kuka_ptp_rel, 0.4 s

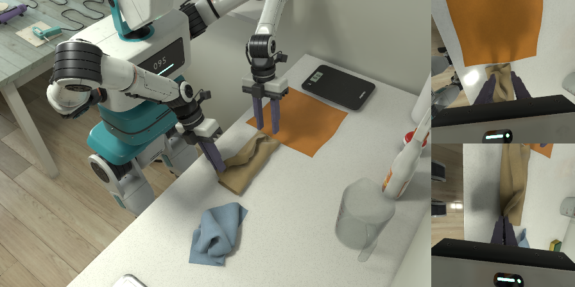R joints 139 12 -129 130 -95 45 23, 397 -46 953, 43 9 -90, 90 0 43, 3. L joints 129 43 -122 123 -80 63 -15, 427 153 976, 24 -11 -97, 97 6 23, 44. Torso joints 339. Base. Camera 864 -595 1837, -44 51 -74, 77 64 -3

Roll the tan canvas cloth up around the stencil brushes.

R: PTP_REL {A1 0.00, A2 -0.02, A3 -0.01, A4 0.04, A5 -0.07, A6 -0.01, A7 0.09}
R: GRIP(5.8)
L: PTP_REL {A1 -3.85, A2 0.39, A3 2.44, A4 -13.11, A5 13.36, A6 6.66, A7 -16.24}
L: GRIP(47.6)
